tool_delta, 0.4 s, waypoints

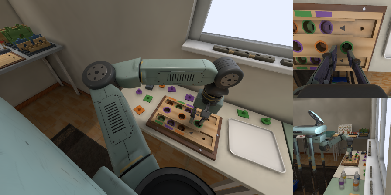R 224 441 282, -1 100 0, 88 1 -48, 28. Base. Camera 514, 0 73 68, 100 0 0

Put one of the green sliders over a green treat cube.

R488401499499500449500 B500500500
